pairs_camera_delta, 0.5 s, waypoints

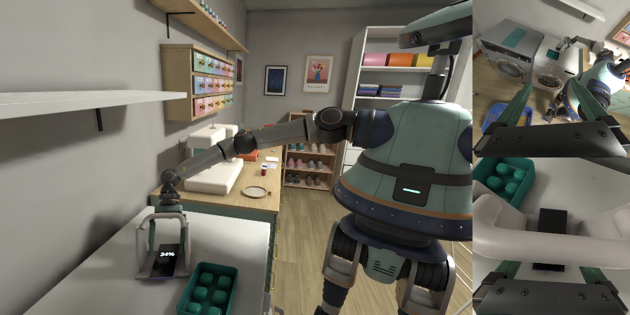R -214 288 707, 3 96 -29, -100 0 -10, 80. L 689 -108 262, -82 48 31, -6 -62 79, 80. Camera 532, 3 -95 -30

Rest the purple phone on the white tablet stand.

R: position x=-6 y=-59 z=+50 | L: position x=+0 y=+0 z=+0
